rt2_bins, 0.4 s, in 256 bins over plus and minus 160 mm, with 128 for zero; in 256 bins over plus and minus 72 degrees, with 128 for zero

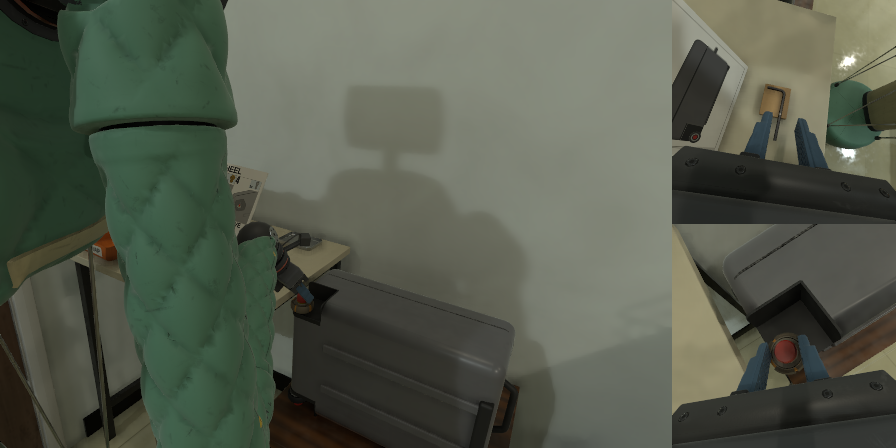R 573 -216 40, 52 -32 -79, -53 -85 0, 36. L 602 160 89, -12 -59 -80, -98 20 0, 30. Base. Camera -261 -534 559, 90 27 -35, 31 -95 7

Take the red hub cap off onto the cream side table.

0 128 128 131 128 128 128 255 128 128 128 128 128 128 186 128 128 128
